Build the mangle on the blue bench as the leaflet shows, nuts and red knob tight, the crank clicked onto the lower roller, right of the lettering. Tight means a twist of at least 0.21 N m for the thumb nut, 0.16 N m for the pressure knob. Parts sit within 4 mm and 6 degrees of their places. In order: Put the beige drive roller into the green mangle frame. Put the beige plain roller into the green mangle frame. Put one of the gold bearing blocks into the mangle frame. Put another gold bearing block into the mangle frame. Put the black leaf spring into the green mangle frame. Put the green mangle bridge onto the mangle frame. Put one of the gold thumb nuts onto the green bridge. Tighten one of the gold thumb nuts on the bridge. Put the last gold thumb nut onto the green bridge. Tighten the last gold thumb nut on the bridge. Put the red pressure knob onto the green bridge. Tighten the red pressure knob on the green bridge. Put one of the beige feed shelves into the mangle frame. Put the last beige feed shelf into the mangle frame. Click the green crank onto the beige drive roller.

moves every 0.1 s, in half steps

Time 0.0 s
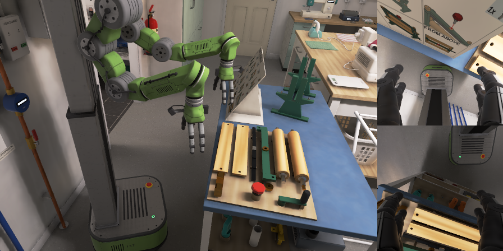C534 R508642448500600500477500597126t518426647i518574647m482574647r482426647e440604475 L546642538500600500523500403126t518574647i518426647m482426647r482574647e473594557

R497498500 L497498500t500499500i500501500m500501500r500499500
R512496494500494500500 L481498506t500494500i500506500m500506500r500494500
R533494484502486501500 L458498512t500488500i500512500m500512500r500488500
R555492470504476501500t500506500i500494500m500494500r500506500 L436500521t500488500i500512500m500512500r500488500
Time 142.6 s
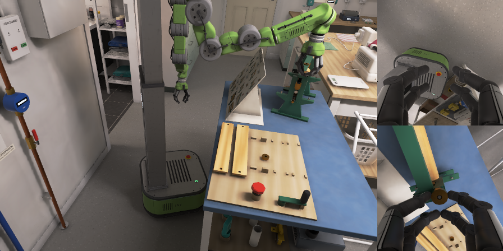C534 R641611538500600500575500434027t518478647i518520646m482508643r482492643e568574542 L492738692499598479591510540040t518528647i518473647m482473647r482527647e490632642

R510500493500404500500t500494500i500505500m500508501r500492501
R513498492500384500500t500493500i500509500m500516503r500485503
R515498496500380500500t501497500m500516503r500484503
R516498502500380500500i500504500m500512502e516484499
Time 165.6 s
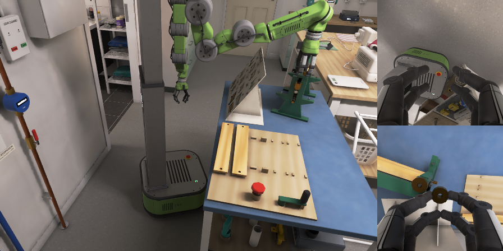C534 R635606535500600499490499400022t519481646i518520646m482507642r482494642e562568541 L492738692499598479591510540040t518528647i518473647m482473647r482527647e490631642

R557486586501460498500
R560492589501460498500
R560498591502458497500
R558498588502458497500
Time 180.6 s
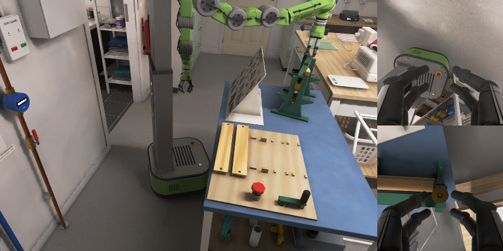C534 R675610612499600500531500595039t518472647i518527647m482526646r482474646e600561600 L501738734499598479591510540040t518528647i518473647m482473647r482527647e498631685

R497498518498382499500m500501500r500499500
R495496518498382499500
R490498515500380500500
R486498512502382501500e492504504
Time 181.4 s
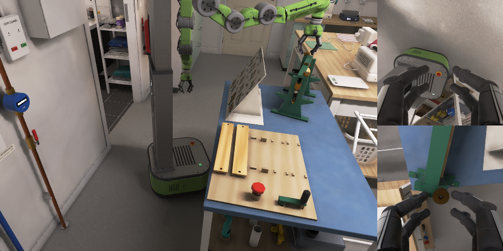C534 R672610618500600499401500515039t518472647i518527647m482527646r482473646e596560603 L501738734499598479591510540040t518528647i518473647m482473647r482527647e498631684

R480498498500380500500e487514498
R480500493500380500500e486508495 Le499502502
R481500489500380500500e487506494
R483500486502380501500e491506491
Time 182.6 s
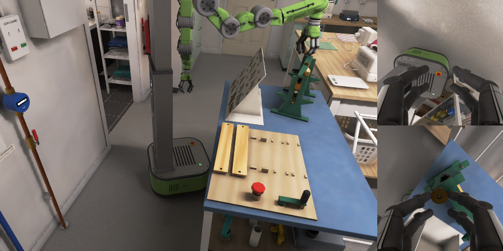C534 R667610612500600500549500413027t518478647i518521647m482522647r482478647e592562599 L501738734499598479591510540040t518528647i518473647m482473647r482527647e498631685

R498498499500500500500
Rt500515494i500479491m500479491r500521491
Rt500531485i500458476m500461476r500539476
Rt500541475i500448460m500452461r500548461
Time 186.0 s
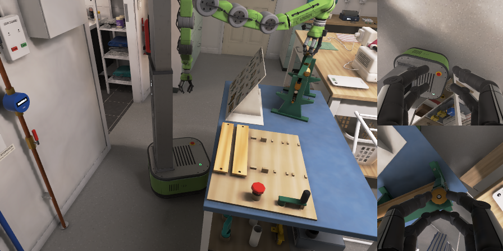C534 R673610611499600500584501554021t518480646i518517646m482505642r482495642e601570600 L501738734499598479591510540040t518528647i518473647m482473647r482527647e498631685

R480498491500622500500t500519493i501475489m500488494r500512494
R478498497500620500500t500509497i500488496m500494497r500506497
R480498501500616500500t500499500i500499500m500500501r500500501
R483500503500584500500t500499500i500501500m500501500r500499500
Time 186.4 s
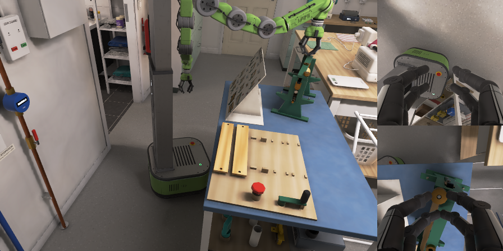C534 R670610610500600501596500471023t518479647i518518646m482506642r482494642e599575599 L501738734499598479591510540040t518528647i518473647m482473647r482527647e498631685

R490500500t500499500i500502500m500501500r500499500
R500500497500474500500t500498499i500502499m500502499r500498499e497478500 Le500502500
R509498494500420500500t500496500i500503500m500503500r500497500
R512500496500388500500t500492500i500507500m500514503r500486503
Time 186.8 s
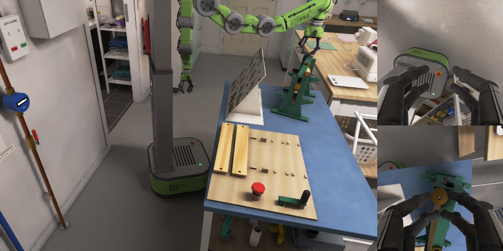C534 R670611610500600500598501481029t518476646i518521646m482508642r482492642e598572599 L501738734499598479591510540040t518528647i518473647m482473647r482527647e498631684

R514498500500380500500t500495500i500507500m500516503r500484503
R515498503500380500500t501498500i500505500m500515503r500485503
R514496508501382498500m500509502r500491502
R509498511501380498500m500505501r500495501
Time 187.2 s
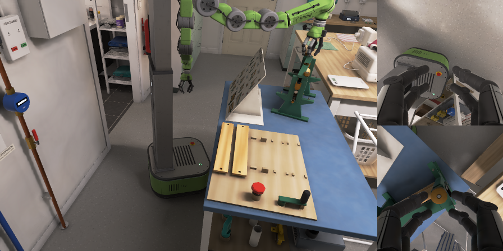C534 R674610611499600500578501563039t519472646i518527646m482524646r482476646e600565600 L501738734499598479591510540040t518528647i518473647m482473647r482527647e498631684

R505498513501380498500t500501500m500503501r500497501
R504498515500380500500e501464508 Le500502500
R501498516500380500500
R497498518501380498500
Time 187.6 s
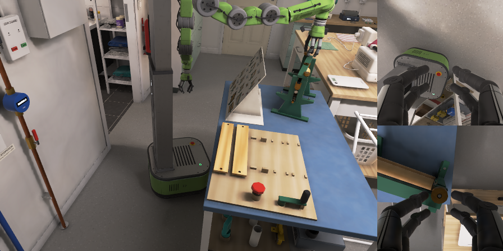C534 R675611614499600500501500600039t519473646i518527646m482527646r482473646e600559601 L501738734499598479591510540040t518528647i518473647m482473647r482527647e498632684

R493498517501380498500
R487498515500382500500
R485498511500382500500e490504507
R483498510501380498500e489514505
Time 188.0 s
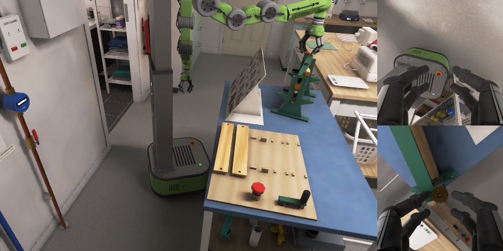C534 R674610617500600500425500566039t519473646i518527646m482527646r482473646e599557603 L501738734499598479591510540040t518528647i518473647m482473647r482527647e498632684

R481500506500380500500e488518504
R479498502500380500500e486512502
R478500499500380500500e486514500
R479498495500380500500e487512498
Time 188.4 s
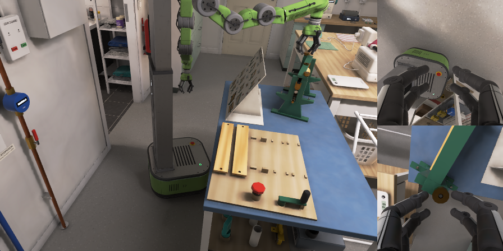C534 R671610618500600500400500496039t519473646i518527646m482527646r482473646e595561603 L501738734499598479591510540040t518528647i518473647m482473647r482527647e498631684

R480498491500378500500e486506495 Le500500503
R482498487500380500500e490506493
R486500485500380500500e493506493
R490500483500380500500e496506492
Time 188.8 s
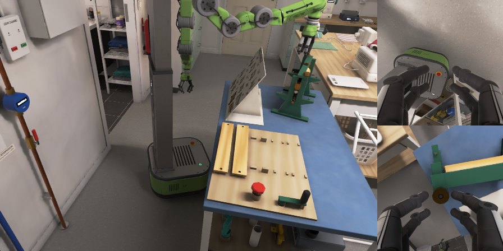C534 R667611616501600500449500414039t519473646i518527646m482527646r482473646e592563602 L501738734499598479591510540040t518528647i518473647m482473647r482527647e498631685

R492498480500380500500e499502492
R495498479500380500500t500506500i500495500m500494500r500506500e501498491
R499498480500380500500t500511500i500489500m500490500r500510500e503488492 Le500500503
R500498486500410500500t500506499i500492499m500491498r500509498e505488493
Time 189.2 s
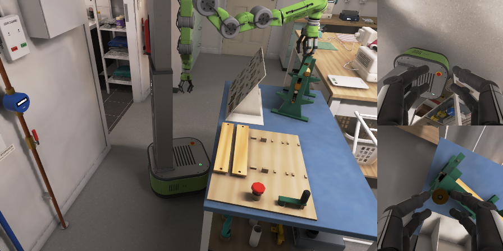C534 R667611613500600500532500405030t519478647i518524646m482523647r482477647e592563600 L501738734499598479591510540040t518528647i518473647m482473647r482527647e498631685

R500498493500456500500t500519492i500472489m500472488r500528488e504492498
Rt500499500i500501500m500497500r500503500
Rt500513496i500483494m500487496r500513496
Rt500527487i500463480m500477487r500523487
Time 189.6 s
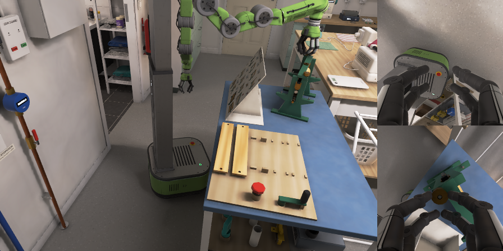C534 R667611612500600500550500413024t519480646i518520646m482509643r482491643e592562599 L501738734499598479591510540040t518528647i518473647m482473647r482527647e498631685

R495498504500530500500t500539476i500450464m500460468r500540468
R495498511500578500500t500534480i500454469m500468476r500532476
R496498517500610500500t500532483i500457474m500472481r500528481
R497498518500620500500t500528486i500460478m500475485r500525485
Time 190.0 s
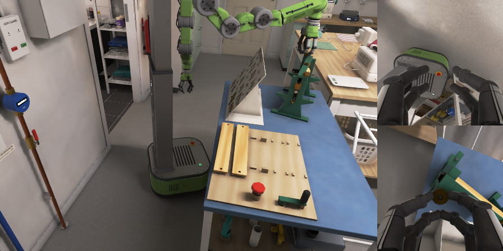C534 R667611614500600500506500400020t519483645i518519645m482505641r482495641e592565601 L501738734499598479591510540040t518528647i518473647m482473647r482527647e498631685

R503498517500620500500t500527487i500462479m500477486r500523486
R506498516500620500500t500525488i500463481m500479487r500521487
R510498514500622500500t500524490i500465483m500480489r500520489
R512498511500622500500t500522490i500467484m500482490r500518490
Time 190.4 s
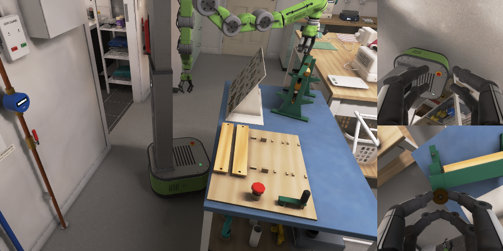C534 R668611617500600500427500432021t519483646i518520646m482505641r482495641e595568603 L501738734499598479591510540040t518528647i518473647m482473647r482527647e498631685

R514498508500620500500t500521491i500467485m500483491r500517491
R514498505500620497500t500520492i500470486m500485492r500515492
R514498500500620497500t500518493i500472488m500487494r500513494
R517498497500620500500t500516494i500474489m500489495r500511495
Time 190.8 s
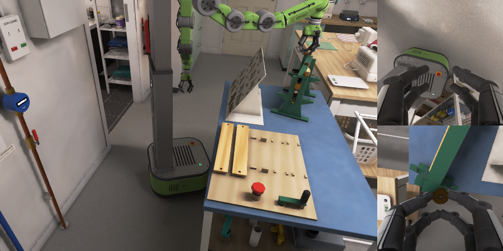C534 R672611618500600499401500513021t519483646i518520646m482505642r482495642e598568604 L501738734499598479591510540040t518528647i518473647m482473647r482527647e498631685

R515498493500620500500t500515494i500476490m500491496r500509496
R512498489501620498500t500513495i500479492m500494497r500506497
R511500488501622498500t500512496i500481493m500496498r500504498
R508500486500620500500t500511496i500483494m500497499r500503499
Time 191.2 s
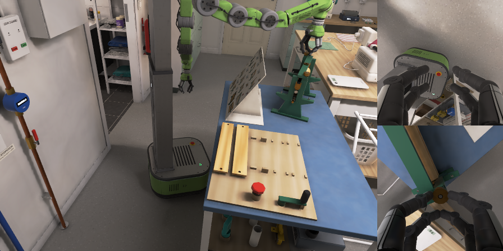C534 R675611616500600500446500584022t519482647i518520646m482506642r482494642e601566603 L501738734499598479591510540040t518528647i518473647m482473647r482527647e498631685

R504500483500620500500t500510496i500484494m500498499r500502499
R501500481498620499500i500485495m500499499r500501499
R495500482498622499500t500510497i500487496m500499500r500501500
R491500481500622500500t499511496i500486495m500498499r500502499
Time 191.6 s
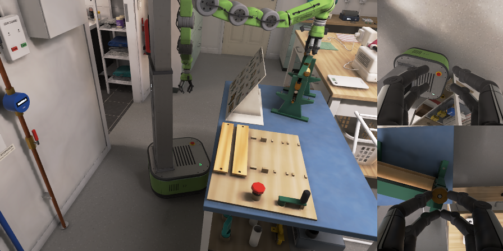C534 R675611613499600499530501595022t519481647i518519646m482507643r482493643e601566601 L501738734499598479591510540040t518528647i518473647m482473647r482527647e498631685

R487500484501622498500t499514495i500483494m500494498r500506498
R486500485500620500500m500494497r500506497
R484500488500620500500t500514495i500484494m500495498r500505498
R481500492500622500500t500512495i500486495m500497498r500503498
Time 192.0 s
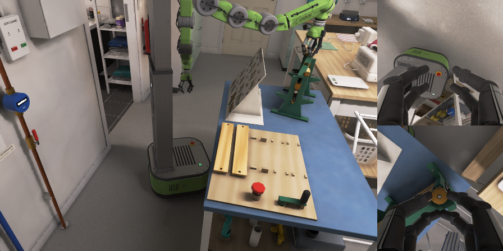C534 R672611610499600500593501538022t518480647i518519646m482506643r482494643e600571600 L501738734499598479591510540040t518528647i518473647m482473647r482527647e498631685

R481500496500622500500t500506498i500493498m500498499r500502499
R480500501500622500500t500499500i500500501m500500501r500500501
R484500501500588500500i500501500m500501500r500499500
Rt500499500i500502500m500502500r500498500
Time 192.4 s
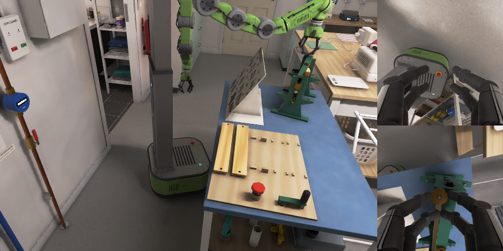C534 R669611610500600500592500460025t518478647i518520647m482507643r482493643e598576599 L501738734499598479591510540040t518528647i518473647m482473647r482527647e498631685

R500500497500476500500t500499500i500502500m500502500r500498500e498480499 Le500502500
R508500496500424500500t500497500i500504500m500503500r500497500
R512498496500394500500t501492499i500508500m500515502r500486502
R514496498500388500500t501494499i500507500m500516503r500484503
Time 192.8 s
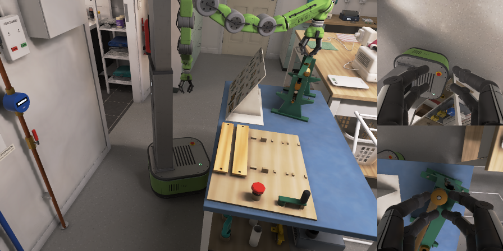C534 R671611610499600500600501501033t518475647i518523647m482511643r482489643e599571599 L501738734499598479591510540040t518528647i518473647m482473647r482527647e498631685

R513498502500386500500t500498500i500504500m500515503r500485503
R511498505501386498500t500501500
R510498510501386498500m500504501r500495501e504466505 Le500502500
R506498512501388498500
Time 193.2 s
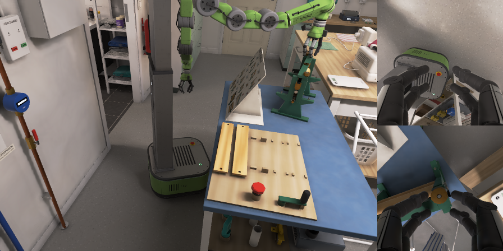C534 R674611611499600500567501575039t518472647i518528647m482526646r482474646e600565600 L501738734499598479591510540040t518528647i518473647m482473647r482527647e498631685

R504496515501386498500m500502500
R501498516500386500500
R498498516500386500500
R494498515501386498500
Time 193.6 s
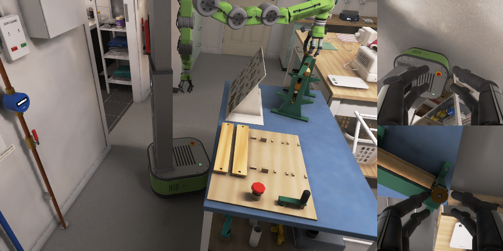C534 R675611615499600500490500599039t518473647i518528647m482527646r482473647e600559602 L501738734499598479591510540040t518528647i518473647m482473647r482527647e498631684

R490500515501386498500
R486500512498388499500
R485498511500388500500e493502507
R484498508500386500500
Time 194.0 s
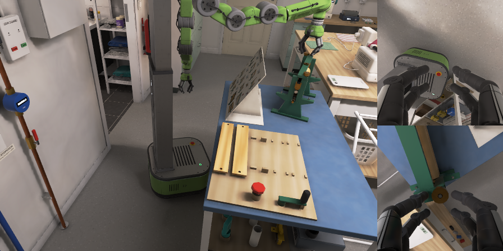C534 R674611617500600499427501568039t518473647i518528647m482528646r482473647e598559603 L501738734499598479591510540040t518528647i518473647m482473647r482527647e498631684

R482498505500386500500e489508502
R480498501500386500500e487514501
R480498498500386500500e487512498
R479498495500386500500e487508498
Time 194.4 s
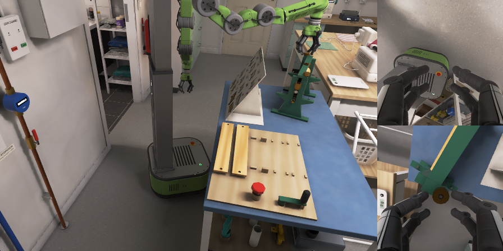C534 R670611618500600500402500482039t518473647i518528647m482528646r482473647e595561603 L501738734499598479591510540040t518528647i518473647m482473647r482527647e498631684

R481498492500386500500e489510495
R484500488500386500500e490506493 Le500502500
R486500485500386500500e493504493
R490500483500386500500t500501500i500499500r500501500e496506492
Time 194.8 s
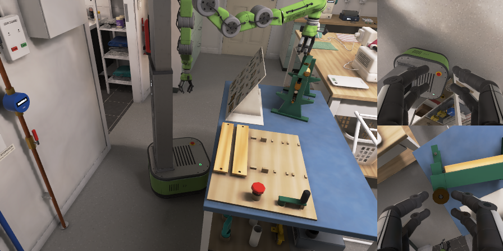C534 R667611616501600500447501415039t518473647i518528647m482528646r482473647e592563602 L501738734499598479591510540040t518528647i518473647m482473647r482527647e498631685

R493498483500386500500t500506500i500494500m500494500r500506500e499502492
R495498482500388500500t500511500i500489500m500489500r500511500e500498493
R496498485500414500500t500506498i500491498m500491498r500509498e502496494
R496500492499458502500t500520492i500471488m500472489r500529488
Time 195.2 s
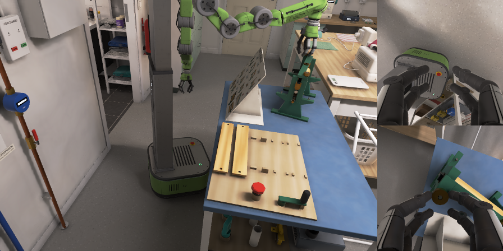C534 R667611613500600500519500402026t519479647i518521647m482520646r482481646e592563600 L501738734499598479591510540040t518528647i518473647m482473647r482527647e498631685

Rt500532483i500456473m500459475r500541474
R498498499500500500500t500533482i500456472m500462475r500538475
Rm500473483r500526483
Rt500529484i500459475m500475485r500524485
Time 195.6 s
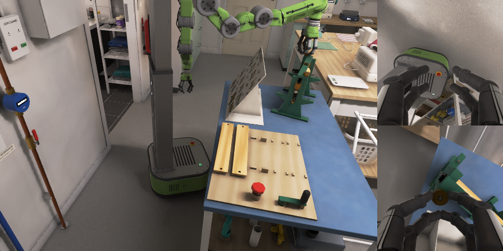C534 R667611613500600500524500403021t519482645i518519646m482505640r482496640e592563600 L501738734499598479591510540040t518528647i518473647m482473647r482527647e498631685

R494496501500528500500m500475484
R493496507500572500500t499530483i500456471m500472481r500527481
R494496513500602500500t499529484i500458473m500473482r500526482
R497496515501612498500t499528485m500474483r500526483
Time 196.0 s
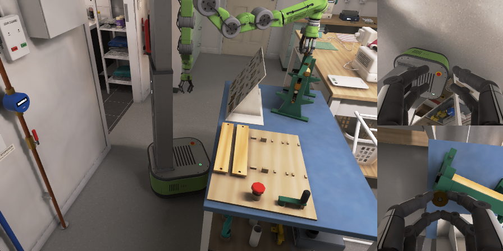C534 R668611615500600500482500402019t519483645i518518645m482505640r482496640e593565601 L501738734499598479591510540040t518528647i518473647m482473647r482527647e498631685

R498496516501612498500i500459474r500525483
R501496516500612500500
R505496513500612500500i500460475m500475484r500525484
R508496513500612500500
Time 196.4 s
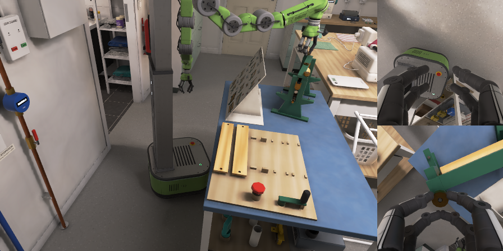C534 R669611616500600500417500445018t518483644i518518645m482505640r482496640e595568602 L501738734499598479591510540040t518528647i518473647m482473647r482527647e498631685

R509496511500610500500t500526486m500476484r500524484
R510496510501610498500t500525487i500461476m500476485r500523485
R513496506501612498500i500462477m500477486r500523486
R515496503500612500500t500524488i500462478m500478486r500522486
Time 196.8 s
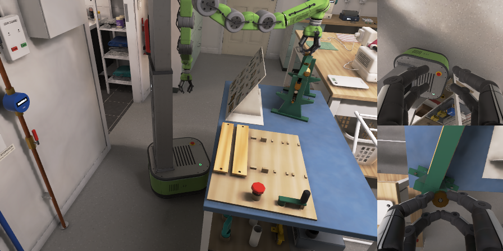C534 R671611617500600500401500511018t519484644i518518645m482505640r482496640e598568603 L501738734499598479591510540040t518528647i518473647m482473647r482527647e498631685

R514496500498612499500
R514496498500612497500t499523489m500478487r500521487
R513496492500612497500i501463479m500479487
R512496489501612498500
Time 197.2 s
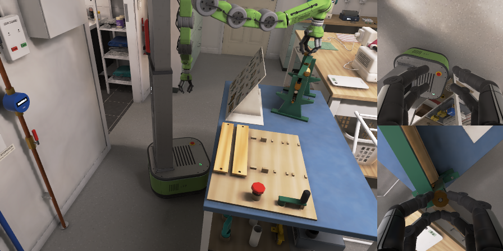C534 R673611615500600500447500585018t519484645i518518645m482505641r482495640e600567602 L501738734499598479591509540040t518528647i518473647m482473647r482527647e498631685

R511496488501612498500
R508496486498610499500t500523489i501464480m500480488r500520488
R504496483498610499500
R503496482498612499500t500522489i501465481m500481489r500519489
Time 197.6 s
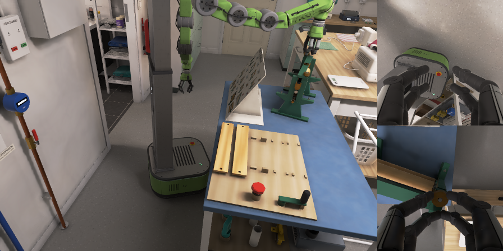C534 R674611613499600500523501597018t519483645i518518645m482505641r482495640e601568601 L501738734499598479591510540040t518528647i518473647m482473647r482527647e498631685

R500496483500596497500i501466481
R500496486500572497500i501467481r500518489
R500496486500556500500t499523489i501467482
R498496486500552500500i501467481r500519488
